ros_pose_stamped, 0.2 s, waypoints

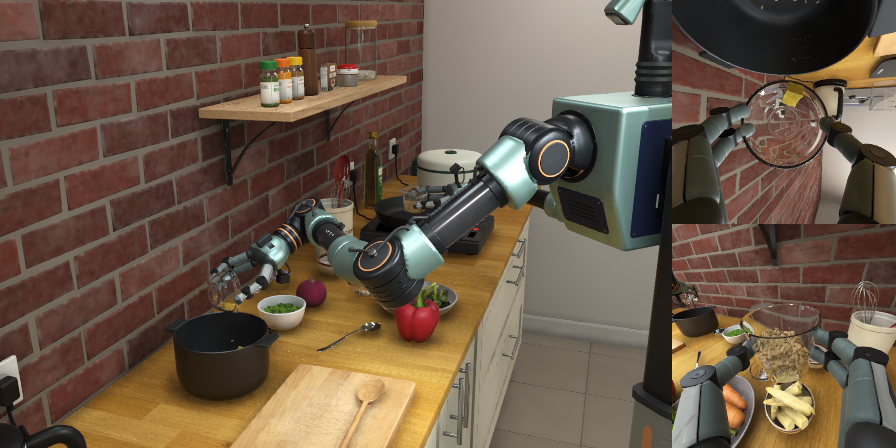R 697 110 1128, 31 94 -14, 95 -32 0, 57, tips 0 -38 146, 12 37 147, -12 35 147. L 378 712 1102, -25 87 -43, -96 -28 0, 77, tips 0 50 145, 12 -46 145, -12 -42 144. Camera -860 1005 1615, 88 -37 -29, -40 -92 -2
right_pose: {position: {x: 0.6968, y: 0.1101, z: 1.1284}, orientation: {x: -0.613, y: -0.441, z: -0.532, w: 0.383}}
right_gripper: {position: 0.0567}
right_thumb: {thumb_x: 0.0000, thumb_y: -0.0380, thumb_z: 0.1456}
right_index: {index_x: 0.0115, index_y: 0.0367, index_z: 0.1466}
right_middle: {middle_x: -0.0115, middle_y: 0.0350, middle_z: 0.1467}
left_pose: {position: {x: 0.3780, y: 0.7125, z: 1.1021}, orientation: {x: -0.677, y: 0.508, z: 0.426, w: 0.320}}
left_gripper: {position: 0.0768}
left_thumb: {thumb_x: 0.0000, thumb_y: 0.0501, thumb_z: 0.1455}
left_index: {index_x: 0.0115, index_y: -0.0456, index_z: 0.1452}
left_middle: {middle_x: -0.0115, middle_y: -0.0419, middle_z: 0.1443}

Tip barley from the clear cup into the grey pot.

right_pose: {position: {x: 0.6967, y: 0.1100, z: 1.1286}, orientation: {x: -0.613, y: -0.441, z: -0.532, w: 0.383}}
right_gripper: {position: 0.0418}
right_thumb: {thumb_x: 0.0000, thumb_y: -0.0238, thumb_z: 0.1435}
right_index: {index_x: 0.0115, index_y: 0.0250, index_z: 0.1448}
right_middle: {middle_x: -0.0115, middle_y: 0.0233, middle_z: 0.1447}
left_pose: {position: {x: 0.3797, y: 0.7061, z: 1.1103}, orientation: {x: -0.637, y: 0.479, z: 0.483, w: 0.363}}
left_gripper: {position: 0.0618}
left_thumb: {thumb_x: 0.0000, thumb_y: 0.0336, thumb_z: 0.1452}
left_index: {index_x: 0.0115, index_y: -0.0309, index_z: 0.1437}
left_middle: {middle_x: -0.0115, middle_y: -0.0291, middle_z: 0.1427}
